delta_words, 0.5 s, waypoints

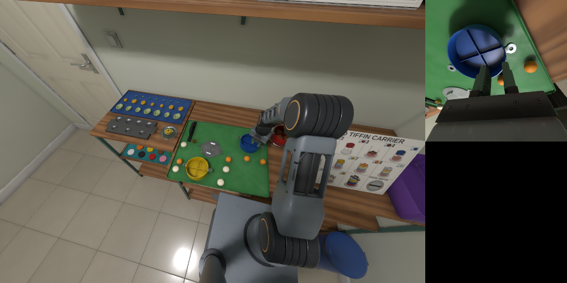R 249 659 449, 1 100 1, 77 0 -64, 24. Base. Head 14 55. Camera 744, 0 82 57, 100 0 0

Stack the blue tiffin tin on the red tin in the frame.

R left 31 down 4 away 5 ccw 9 close 9
